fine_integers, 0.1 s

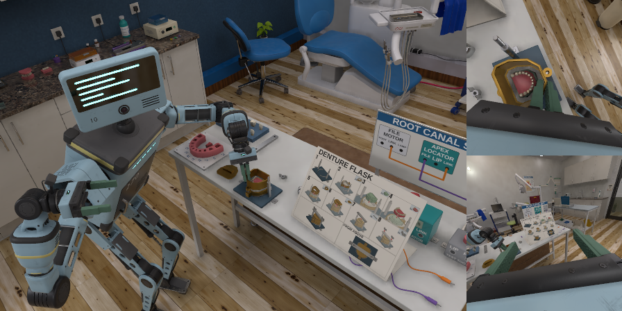R 326 -370 1274, 87 48 -7, 48 -86 13, 110. L 525 159 934, 25 -37 -90, -87 -49 -4, 7. Base. Camera 987 -943 1969, -34 72 -61, 93 35 -9
32601,-36958,127404,-20252,-6660,-19540,11000,52482,15942,93376,24787,-14707,6078,658,0,0,0

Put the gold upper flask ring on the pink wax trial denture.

32557,-36932,127428,-20249,-6667,-19544,11000,52467,15961,92928,24738,-14737,6144,0,23,-1,0
